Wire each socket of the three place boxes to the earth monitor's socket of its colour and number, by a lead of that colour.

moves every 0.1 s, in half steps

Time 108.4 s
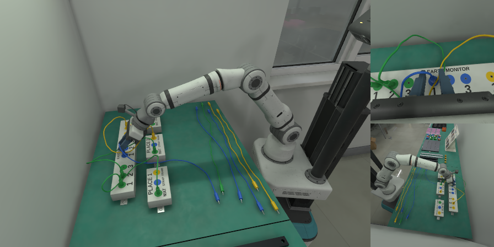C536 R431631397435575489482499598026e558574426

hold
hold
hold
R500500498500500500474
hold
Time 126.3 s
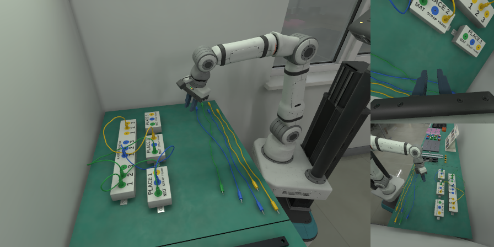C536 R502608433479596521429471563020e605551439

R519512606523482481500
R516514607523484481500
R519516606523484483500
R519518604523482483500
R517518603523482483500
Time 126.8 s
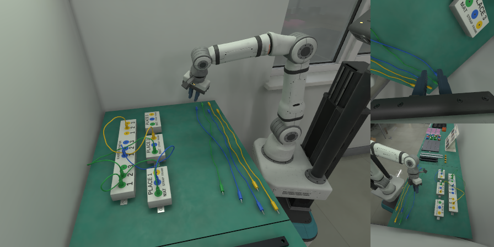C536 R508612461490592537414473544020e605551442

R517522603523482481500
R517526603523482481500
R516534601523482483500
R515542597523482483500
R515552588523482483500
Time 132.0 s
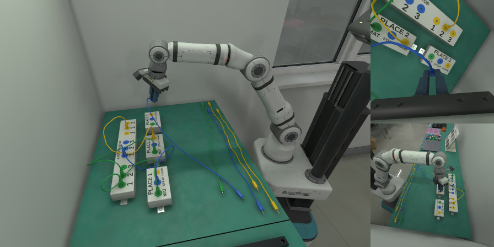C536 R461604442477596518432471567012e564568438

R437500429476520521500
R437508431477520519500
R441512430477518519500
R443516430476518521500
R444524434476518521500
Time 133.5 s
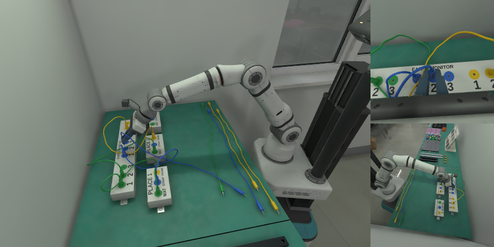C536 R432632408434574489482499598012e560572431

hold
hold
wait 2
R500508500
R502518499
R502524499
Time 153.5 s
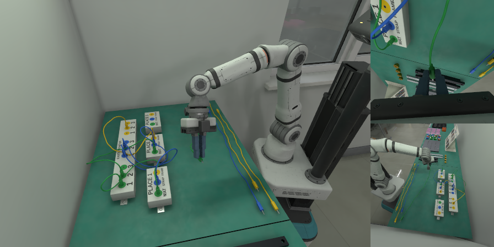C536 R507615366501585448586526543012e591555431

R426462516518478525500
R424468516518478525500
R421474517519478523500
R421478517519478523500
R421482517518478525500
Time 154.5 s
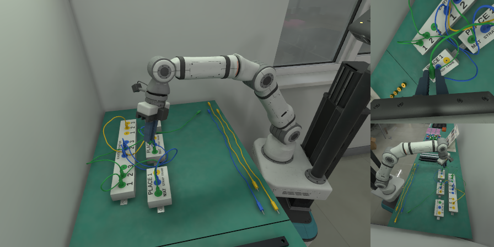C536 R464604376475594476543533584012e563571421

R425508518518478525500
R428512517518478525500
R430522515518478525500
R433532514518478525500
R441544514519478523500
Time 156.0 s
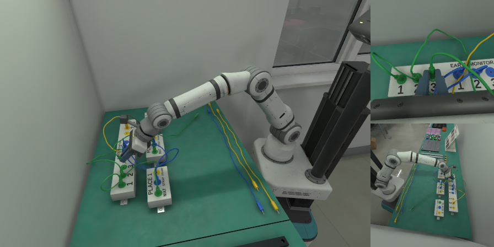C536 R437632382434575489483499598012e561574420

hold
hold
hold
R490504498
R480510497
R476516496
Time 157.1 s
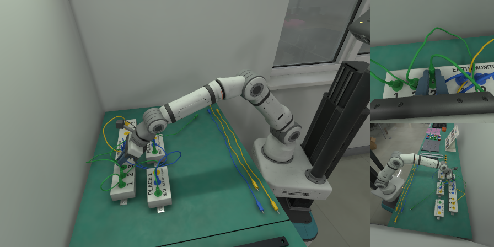C536 R433637381434574489483500598012e557577419

R506510501
R506512501
hold
R504514501
hold
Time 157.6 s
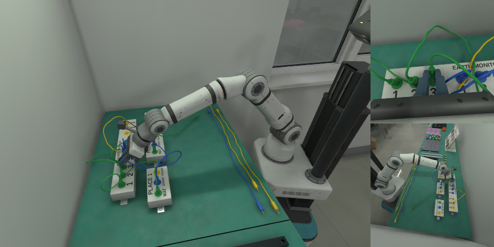C536 R433638381434574489483500598012e557577419

R500506500
hold
R502506500
R506504501
R510504500
R514504501
R514506501
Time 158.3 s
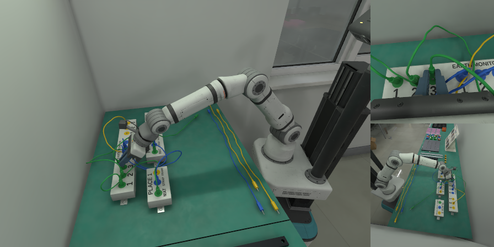C536 R435637381433574489483500598012e559575419

R514508501
R512508503
R510508502
hold
R500506500
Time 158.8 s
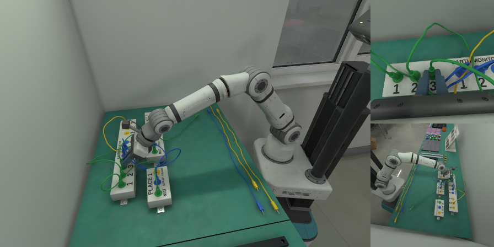C536 R437638382434574489483500598012e560574420

hold
hold
R502506500
hold
R504506501
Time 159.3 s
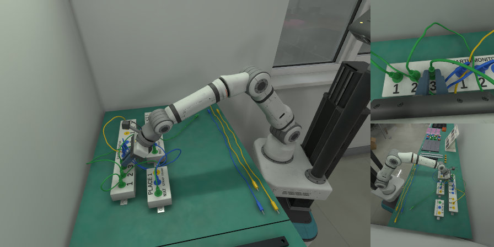C536 R437638382434574489483500598012e560574420

R504506501500500498510
R502504500500500498506
R500502500
R498498500
R496498499
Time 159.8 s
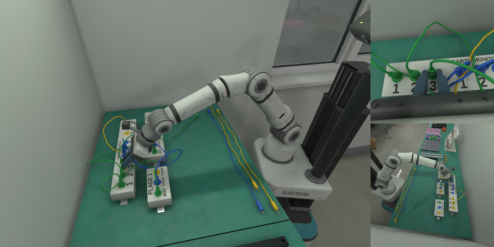C536 R437638382434575489483500598018e560574420

hold
hold
hold
R500498500502500500482
hold
R500498500500500500500
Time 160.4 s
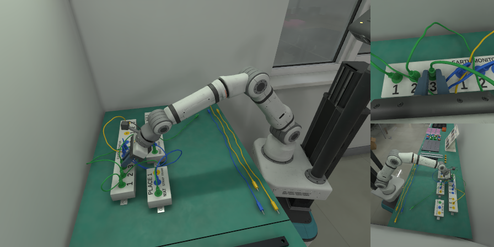C536 R436638382434575489483499598013e560575419

hold
hold
hold
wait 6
R500508500
R500516500
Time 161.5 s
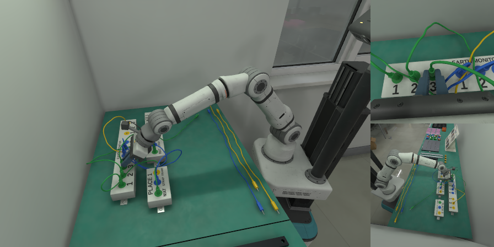C536 R436638382434574489483499598012e559575420

R500526500
R500532500
hold
hold
R500514500
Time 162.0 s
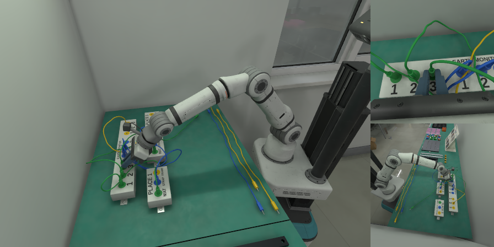C536 R437640382433573489483499598012e560574419

R500506500
R500500500
R500496500
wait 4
R500494500
hold
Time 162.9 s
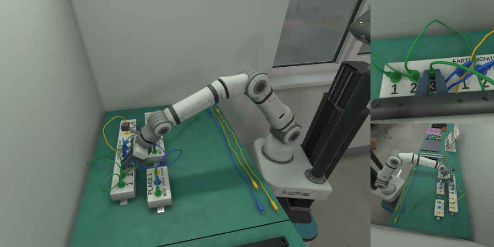C536 R437640382435575489483499598012e559575419

hold
R500494500500500502510
R500494500500500502508
hold
hold
hold
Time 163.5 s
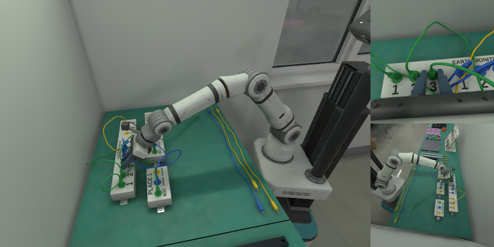C536 R436639382434574489483499598022e559575419

hold
R506494501
R514482503
R530458505501498496500
R545434509504496493500
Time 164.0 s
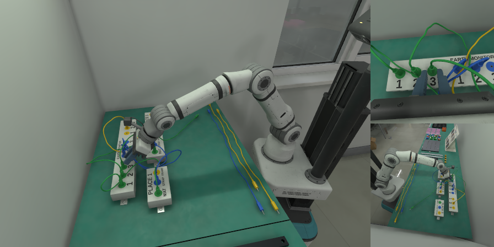C536 R441633383436576489482499598020e563572421

R554414514509494488500
R555406518516490479500
R553410526517488475500
R553416536517488473500
R557432553517488473500
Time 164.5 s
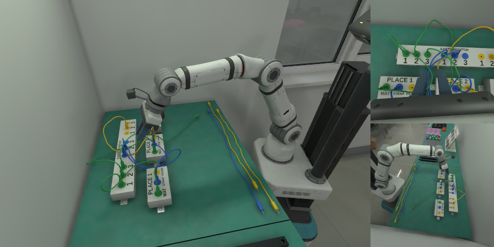C536 R456609390452588495471490595020e570566424

R558460572519488474500
R561480587519488474500
R559494593517488473500
R559502595517488473500
R556508597519488472500
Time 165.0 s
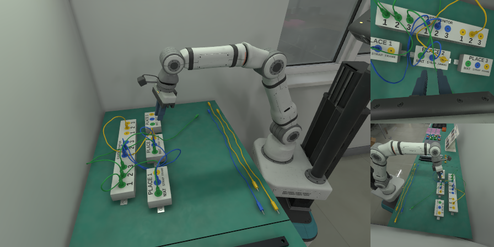C536 R473605413475597505457484589020e576561431

R557510595519488472500
R556512597519488474500
R558510597519486474500
R557512595519486474500
R555516592517488473500
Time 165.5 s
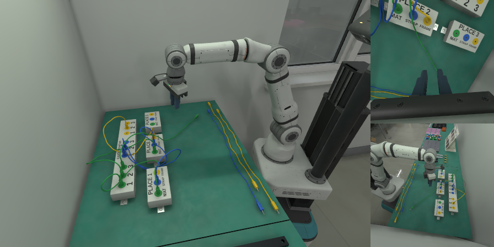C536 R488608439497598520442482579020e581558437

R555518592517488473500
R555522594519488474500
R555524592519488474500
R554530590519488474500
R552538587519488474500
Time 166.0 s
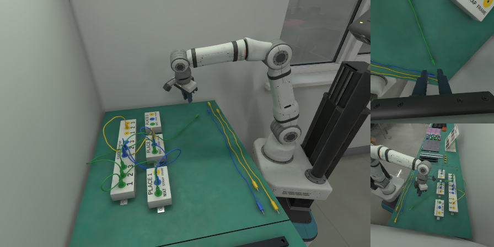C536 R503615463517592536430486570020e585557442

R548548580519488474500
R544562573519486474500
R536578561519486474500
R528588544517488473500
R516586529517488473500
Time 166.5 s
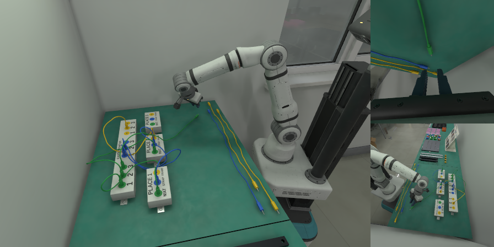C536 R513635479533578553419494559020e582558445

R507576514518486476500
R503556505516488479500
R502534500510492484500
R500518500506496491500
R500506500
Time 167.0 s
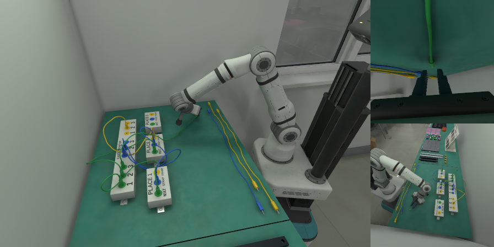C536 R513646481539566564414500552020e572563443

hold
R500500500500500500500
hold
R500506500
R500518502498500500500
R500522502
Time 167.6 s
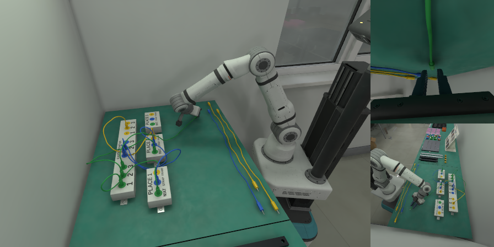C536 R513648481539567564414501552020e570564443

R500518500
R500512498
R500508500
hold
hold
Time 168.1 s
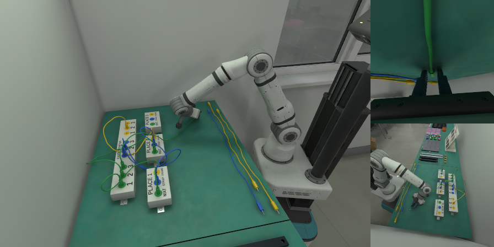C536 R513651481539567563414501552020e569564443

R500500500500500500480
hold
hold
hold
hold
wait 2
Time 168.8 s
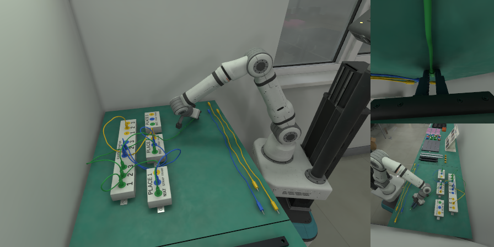C536 R513651481539567563414501552011e569564443

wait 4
R502500500
R502502500
hold
hold
R500492500
R499474498
R493446496497502505500
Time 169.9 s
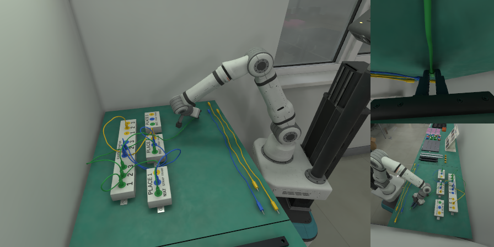C536 R513649481539567563414501552011e570564443

R485422494493506513500
R478412490487510519500
R470412486483514527500
R465416485481516528500
R459420482481514528500
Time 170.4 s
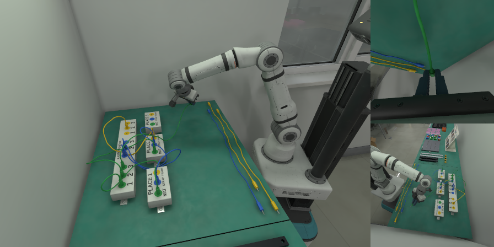C536 R507626478530581550421492561011e579559445

R452426480480514530500
R447432474480514530500
R441444471480514530500
R436454467480516530500
R432464466480516530500
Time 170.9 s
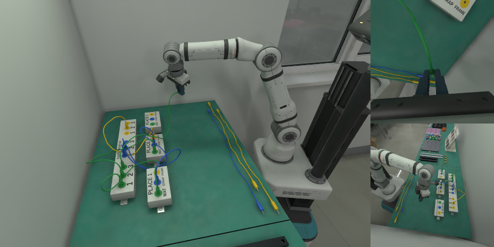C536 R492609470511595530434484573011e577560446

R430474466480514530500
R429482464480514530500
R431488464478514530500
R431498464478514530500
R433508465480514530500
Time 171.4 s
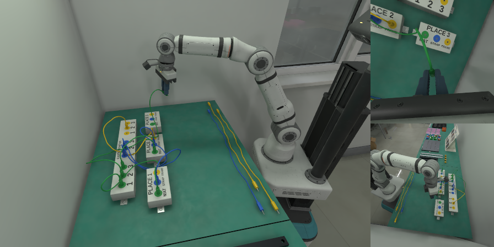C536 R472605461487598512449483584011e571564447

R435520465480514530500
R438530468480516530500
R449546473480516530500
R462560478480514532500
R476570488480514532500
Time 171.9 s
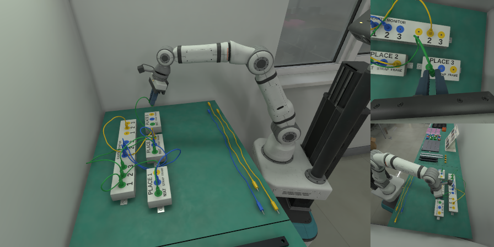C536 R457615452460592497466488593011e572563447

R489576495480514530500
R498570500480514530500
R505556503481514528500
R509538504484512521500
R507524504490508514500
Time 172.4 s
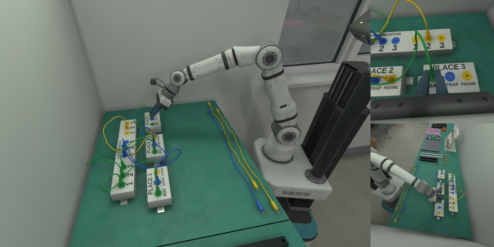C536 R455631452437577489480498598011e580559448

R503510503496504507500
hold
hold
R500506498
R499514498
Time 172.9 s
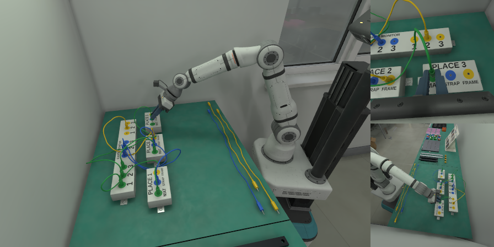C536 R456633452435575488482499598011e580559448

R499522498
R500524500
R502526500
R502528500
R500530500
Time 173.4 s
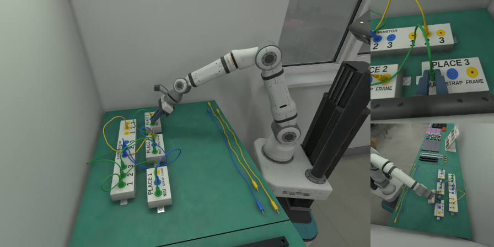C536 R456638452433574488482499598012e579559448

R500530500
R500530500
hold
R500514500
R500506500
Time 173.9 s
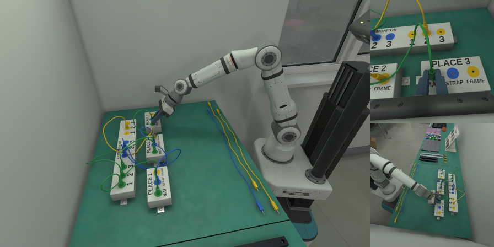C536 R456639452433574488482499598012e578559448

R500502500
R500496500
hold
hold
R500496500500500500510
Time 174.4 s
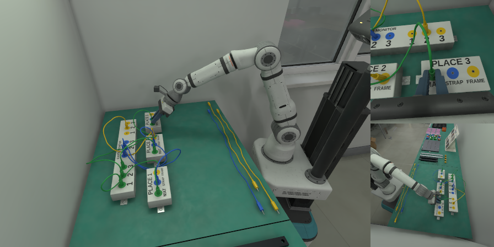C536 R456639452435575488482499598012e578560448

R500496500500500500508
hold
hold
hold
R506492500
R516480502
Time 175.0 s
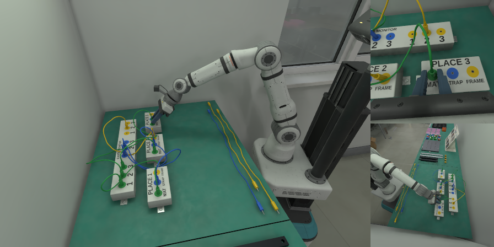C536 R456638452435575488482500598020e579559448

R530460505504496499500
R539446508510492494500
R541436508516486487500
R539434510522480485500
R536434511525478484500
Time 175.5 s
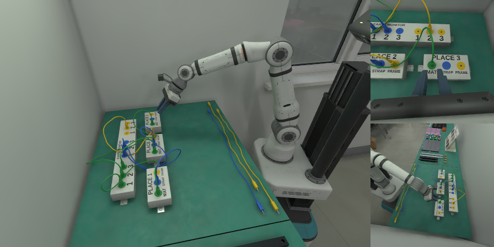C536 R466624454442581491471490595020e589555447

R536432511525480482500
R538434514525480482500
R543440519525478482500
R551454525523478481500
R558470531523478481500
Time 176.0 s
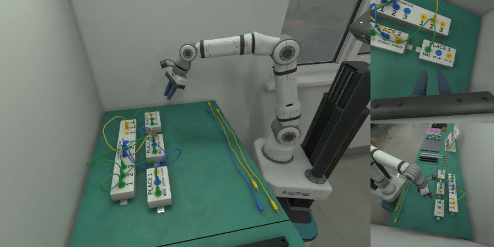C536 R478608459457590501450475583020e594553446

R563488536525478484500
R564504541525480484500
R564512541525480482500
R564516539525478482500
R563516538525478482500
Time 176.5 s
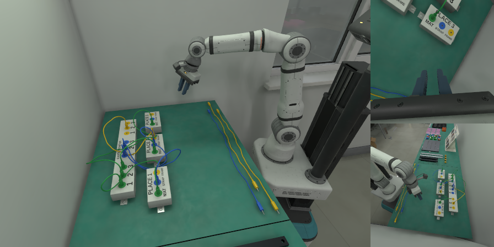C536 R495608469471594516430468564020e604551446

R562518540525480482500
R562520540525480482500
R560522540525478482500
R561524538525478484500
R559528535525480484500
